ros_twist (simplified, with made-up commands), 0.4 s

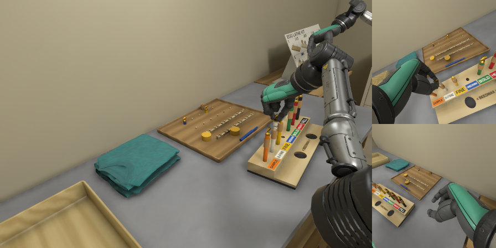R 613 -285 232, -20 54 -82, 94 34 0, 11, tips 15 29 125, 15 65 126, 6 43 74, -10 41 66, -21 39 59. L 537 151 163, 6 -17 -98, -99 -14 -4, 0, tips 15 -39 124, 16 -56 125, 7 -45 63, -10 -43 56, -22 -42 51. Base. Camera 253 737 489, 66 -57 -48, -68 -73 -7

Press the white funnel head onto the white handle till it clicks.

right_twist: {linear: {x: 0.000, y: 0.000, z: 0.000}, angular: {x: 0.00, y: 0.00, z: 0.00}}
right_gripper: {position: 0.011}
right_thumb: {thumb_x: 0.000, thumb_y: 0.000, thumb_z: 0.000}
right_index: {index_x: 0.000, index_y: 0.000, index_z: 0.000}
right_middle: {middle_x: 0.000, middle_y: 0.000, middle_z: 0.000}
right_ring: {ring_x: 0.000, ring_y: 0.000, ring_z: 0.000}
right_little: {little_x: 0.000, little_y: 0.000, little_z: 0.000}
left_twist: {linear: {x: -0.001, y: -0.001, z: -0.015}, angular: {x: 0.02, y: 0.00, z: 0.02}}
left_gripper: {position: 0.000}
left_thumb: {thumb_x: 0.000, thumb_y: 0.000, thumb_z: 0.000}
left_index: {index_x: 0.000, index_y: 0.000, index_z: 0.000}
left_middle: {middle_x: 0.000, middle_y: 0.000, middle_z: 0.000}
left_ring: {ring_x: 0.000, ring_y: 0.000, ring_z: 0.000}
left_little: {little_x: 0.000, little_y: 0.000, little_z: 0.000}
cmd_vel: {linear: {x: 0.000, y: 0.000}, angular: {z: 0.000}}
